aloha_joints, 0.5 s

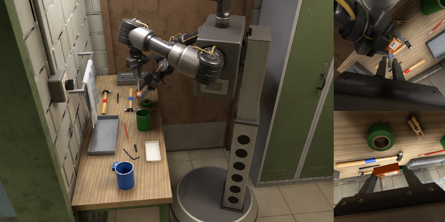R joints 55 29 -80 125 -54 -67 118, 482 -60 85, 64 36 -68, -49 87 0, 69. L joints 103 -13 -107 77 -73 17 146, 495 -79 180, 0 -1 -100, 56 83 -1, 17. Torso joints 756. Base. Camera -58 1333 971, 22 -80 -56, -97 -26 -1
[1.804, -0.223, -1.863, 1.346, -1.272, 0.297, 2.556, 0.15, 0.952, 0.514, -1.394, 2.184, -0.943, -1.170, 2.062, 0.63, 0.756, 0.000, 0.000, 0.000]

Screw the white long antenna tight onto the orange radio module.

[1.804, -0.223, -1.864, 1.345, -1.271, 0.299, 2.547, 0.00, 0.953, 0.514, -1.395, 2.185, -0.945, -1.171, 2.064, 0.54, 0.756, 0.000, 0.000, -0.001]
